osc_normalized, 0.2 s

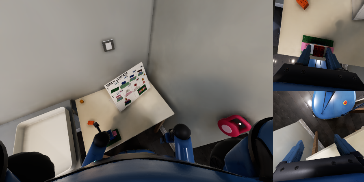R 216 -224 169, 0 0 -100, 0 100 0, 94. L 284 197 127, 31 14 -94, 42 -91 0, 46. Base. Camera 102 -4 904, 58 -3 -82, -6 -100 0

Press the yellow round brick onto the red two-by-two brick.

[0.000, 0.000, 0.000, 0.000, 0.000, 0.000, -1.00, 0.052, 0.034, 0.134, -0.013, 0.013, 0.139, 0.03, 0.000, 0.000, 0.000]
